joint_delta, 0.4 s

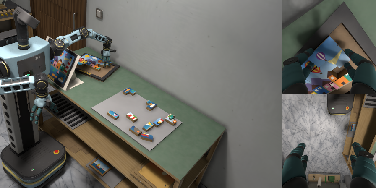R joints 113 48 -97 101 -73 97 144, 462 -191 290, 0 0 -100, 0 100 0, 112, tips 19 -66 131, 19 66 131, -19 66 131, -19 -66 131. L joints 61 105 -119 43 -37 60 -112, 65 788 50, 0 2 -100, 83 -55 -1, 75, tips 19 46 131, 19 -46 131, -19 -45 131, -19 47 131. Torso joints 700. Base. Camera 1388 -848 1301, -39 70 -59, 81 57 15

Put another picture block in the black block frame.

L500500501500500500501508t500504500i500496500m500496500r500504500 B500500500
